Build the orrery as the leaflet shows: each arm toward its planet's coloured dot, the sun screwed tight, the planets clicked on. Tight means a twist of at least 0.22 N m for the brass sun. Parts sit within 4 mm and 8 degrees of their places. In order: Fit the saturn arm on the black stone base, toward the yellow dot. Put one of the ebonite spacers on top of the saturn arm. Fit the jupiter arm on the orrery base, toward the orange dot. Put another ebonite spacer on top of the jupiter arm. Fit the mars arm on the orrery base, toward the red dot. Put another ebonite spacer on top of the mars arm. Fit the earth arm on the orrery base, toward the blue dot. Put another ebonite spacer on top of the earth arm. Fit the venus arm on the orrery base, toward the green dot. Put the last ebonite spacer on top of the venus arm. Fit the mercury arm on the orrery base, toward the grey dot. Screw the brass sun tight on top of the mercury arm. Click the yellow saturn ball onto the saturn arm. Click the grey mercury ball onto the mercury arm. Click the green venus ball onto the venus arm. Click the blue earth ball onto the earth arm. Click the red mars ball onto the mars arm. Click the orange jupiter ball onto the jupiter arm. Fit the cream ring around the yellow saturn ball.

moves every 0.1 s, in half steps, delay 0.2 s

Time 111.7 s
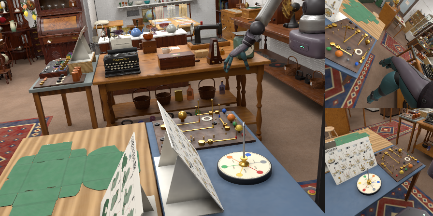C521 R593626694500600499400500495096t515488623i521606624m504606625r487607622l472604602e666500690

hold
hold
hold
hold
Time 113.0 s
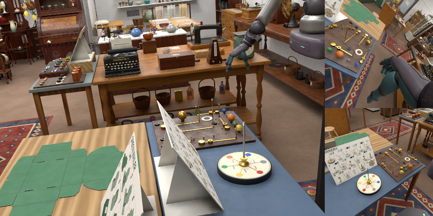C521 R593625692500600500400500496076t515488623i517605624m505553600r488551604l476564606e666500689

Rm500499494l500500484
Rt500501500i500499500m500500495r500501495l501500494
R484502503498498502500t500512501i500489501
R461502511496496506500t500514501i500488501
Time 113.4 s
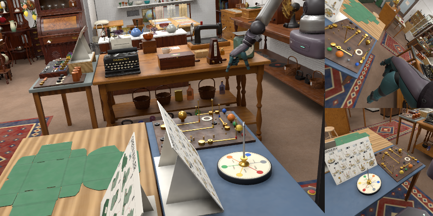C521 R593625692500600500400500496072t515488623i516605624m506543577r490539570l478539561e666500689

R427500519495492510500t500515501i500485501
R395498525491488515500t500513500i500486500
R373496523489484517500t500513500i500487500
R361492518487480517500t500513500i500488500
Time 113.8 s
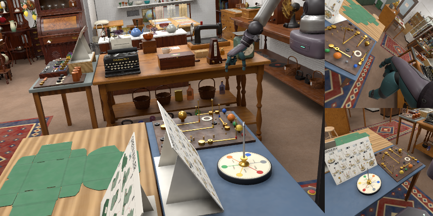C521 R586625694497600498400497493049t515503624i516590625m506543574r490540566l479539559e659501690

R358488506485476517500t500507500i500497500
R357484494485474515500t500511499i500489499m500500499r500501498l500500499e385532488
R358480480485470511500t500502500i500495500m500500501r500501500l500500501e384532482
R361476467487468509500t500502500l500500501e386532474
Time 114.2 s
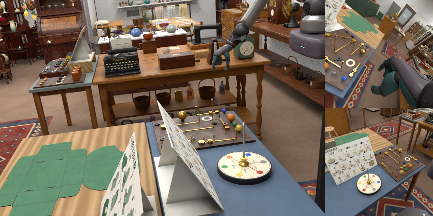C521 R565624697489599490402487483029t515516624i516578625m506543574r490540566l479539559e642506690

R364470453486466505500t500507499i500493499m501500500r500499500l501500500
R372468443488464503500t501523495i502478494m500500497r500500497l500500498
R377464428488462501500t500506499i500494499m500500499r500500499l500500499
R384464418490460499500t500493502i499508502m500500501r500500501l500500501
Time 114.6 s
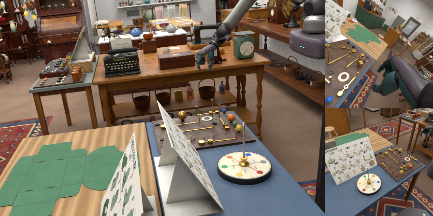C521 R543620691487597479407481468018t515523624i516569625m506543574r490540566l479539559e624512686

R391460407492460495500t499486503
R401458399493460492500r500500501
R410456390495458490500
R420456383497458488500i500501500
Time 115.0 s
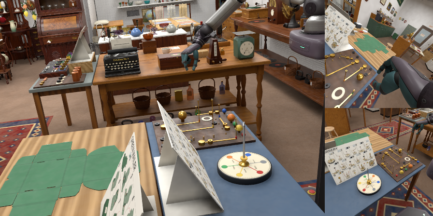C521 R524614679494596472416480450020t515522625i515571626m507543574r490540566l479539560e608517678

R427454377499458486500
R437454372501458486500
R447452367503460484500
R456454363505460484500
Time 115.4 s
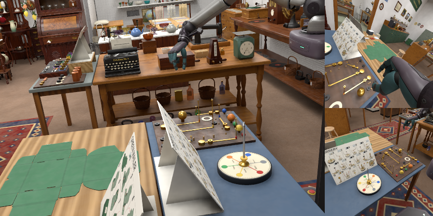C521 R512607661507595470428484432023t515520625i515572626m507543574r490540566l479539560e595521666

R464452360509460483500
R472452362511460483500
R483458375511466485500
R491466398509474487500
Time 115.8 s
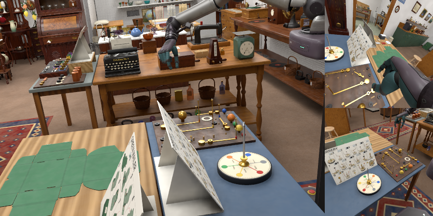C521 R505599640521595476444492418023t515520625i515573626m507543574r490540566l479539560e585524652

R497478432505482492500
R502488464
hold
hold
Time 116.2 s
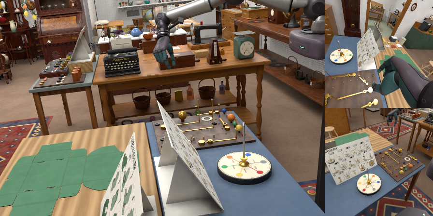C521 R503594625530594485456499410023t515520625i515573626m507543574r490540566l479539560e581527642

R502500498500500500500
hold
hold
hold
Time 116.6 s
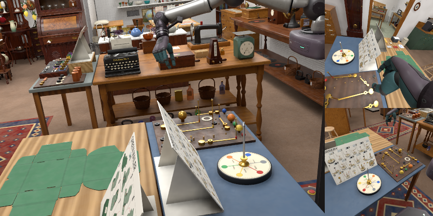C521 R503594624531594485457500410023t515520625i515573626m507543574r490540566l479539560e581527642

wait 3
R506500500
hold
hold
R506502500
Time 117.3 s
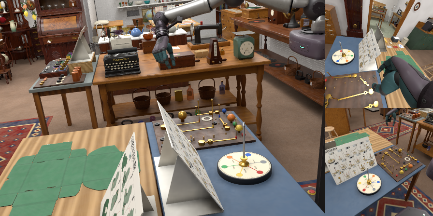C521 R503594624531594485457500410023t515520625i515573626m507543574r490540566l479539560e581527642

hold
hold
hold
hold
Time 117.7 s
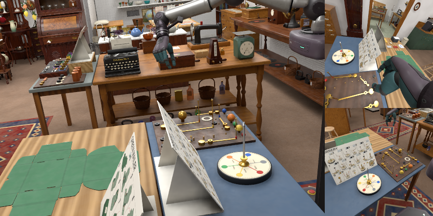C521 R504594624531594485457500410023t515520625i515573626m507543574r490540566l479539560e581526642

R504502500
R502510500e498512494
R502520500e498522494
R502534500e498536494
R504544500e498546496
R504556500e498556498
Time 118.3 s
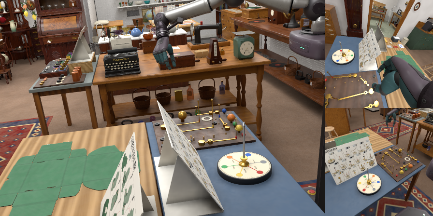C521 R504597624531594485457500410023t515520625i515573626m507543574r490540566l479539560e581528642

R504562500e498562498
R504564500e498564498
R504564500e498566498
R504564500e498566500
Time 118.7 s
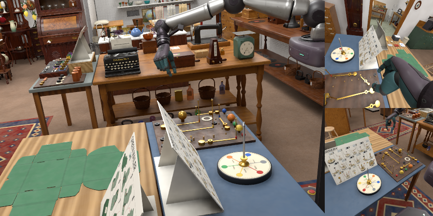C521 R504605624531594485457500410023t515520625i515573626m507543574r490540566l479539560e580537642

R502562498e498566500
R502558500e498562500
R502556500e498558498
R504554500e498554498
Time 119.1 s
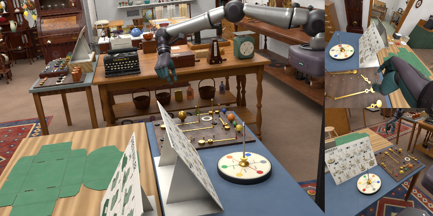C521 R504615624531594485457500410023t515520625i515573626m507543574r490540566l479539560e580547642

R504552500e500554498
R504556500e500558498
R502558500e500562498
R502560500e498562498
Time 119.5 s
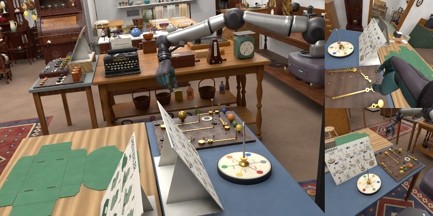C521 R504623624531594485457500410023t515520625i515573626m507543574r490540566l479539560e580555642

R502554500e498556498
R504548500e500550498
R504548500e500552500
R504552500e500558500
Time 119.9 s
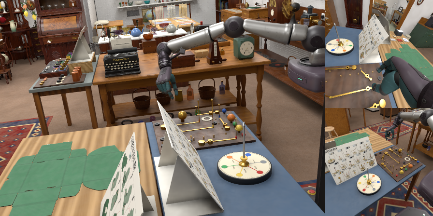C521 R504632624531594485457500410023t515520625i515573626m507543574r490540566l479539560e580563642

R502560500e500564500
R502560500e498564498
R502558500e498562498
R502556500e500558498
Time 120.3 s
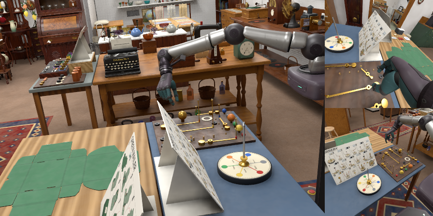C521 R504641624531594485457500410023t515520625i515573626m507543574r490540566l479539560e580572642

R504552500e500554498
R504558500e500558498
R504558500e500560498
R502556498e500562498
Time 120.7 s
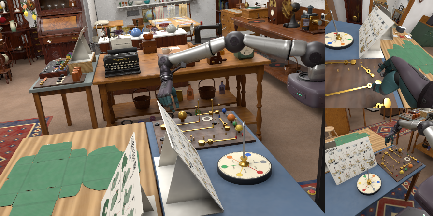C521 R504649624531594485457500410023t515520625i515573626m507543574r490540566l479539560e580581642

R502546498e500556498
R502534500e500542498
R502522500e500528498
hold
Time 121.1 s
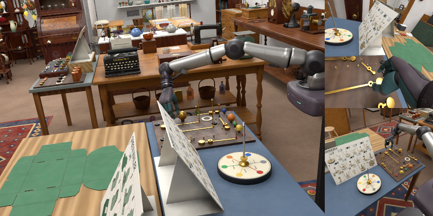C521 R504657624531594485457500410023t515520625i515573626m507543574r490540566l479539560e581589641

hold
hold
hold
R504528502
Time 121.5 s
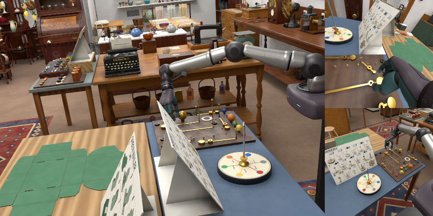C521 R504658624531594485457500410023t515520625i515573626m507543574r490540566l479539560e581590641

R504554502
R504572504
R502570504
R502548502500500500500
R502528500
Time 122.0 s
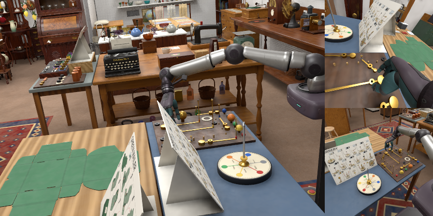C521 R504665624531594485457500410023t515520625i515573626m507543574r490540566l479539560e580596642

hold
hold
hold
hold
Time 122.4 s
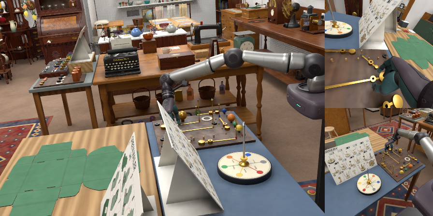C521 R504670624531594485457500410023t515520625i515573626m507543574r490540566l479539560e579598642

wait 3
R508516497
R512530495
R516540493
R516540493
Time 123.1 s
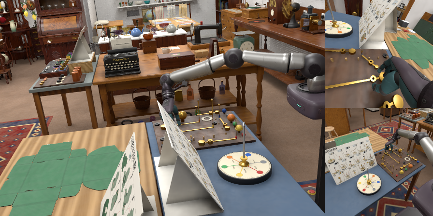C521 R504672624531594485457500410023t515520625i515573626m507543574r490540566l479539560e579598642

R512530495
hold
hold
hold
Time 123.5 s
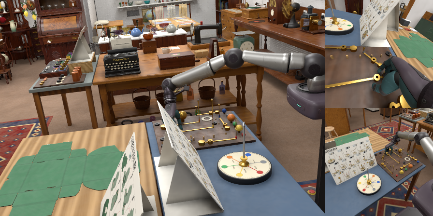C521 R506677623531594485457500410023t515520625i515573626m507543574r490540566l479539560e579598642

hold
Rt501506500i500494500
hold
Rt500506500i500494500
Rt500505500i500494500
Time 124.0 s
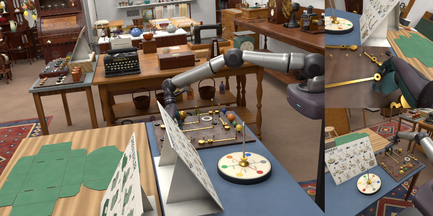C521 R506677623531594485457500410017t515524625i515569626m507543574r490540566l479539560e580599642

Rt500505500i500494500
Rt500505500i500494500
Rt500505500
Rt500502499i501496499
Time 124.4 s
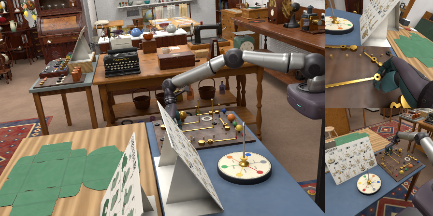C521 R506677623531594485457500410008t515530625i515563626m507543574r490540566l479539560e579599642

Rt500506498i501491497m500500498r500500498l500500498
Rt501510497i502487496m500500497r500500497l501500497
R504496500500502500500t501512497m500500497
R508474493500506500500t501513496i502488496m500500497r500500497l501501497
R511448485500510500500m500500497r500500497
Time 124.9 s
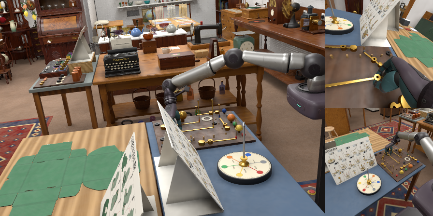C521 R506677623531594485457500410007t515530624i515561626m507543572r490540564l479539557e580598642

R522422468500522500500m500500497l500500498
R535408451500534500500t501512497m500500497r500500497l500500498
R548404439500544500500
R553404432500550500500m500500497r500501497l500501498
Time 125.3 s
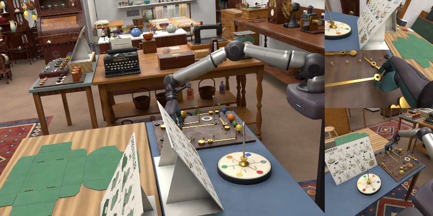C521 R508668619530594482449500414007t515530624i515561626m507544568r490540561l479539555e583583644

R555404428500550500500
R555404430500552500500m500500497r500501498l500501498
R555404430500550500500
R555406430500550500500
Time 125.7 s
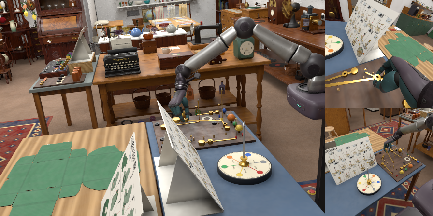C521 R517651607523594474425500434007t515530624i515561625m507544565r490541558l478541552e595558641

R555408428500550500500m500501498r499501499l500501499
R553410428500550500500
R553414430500550498500
R553420430500550498500t502513496r500501499
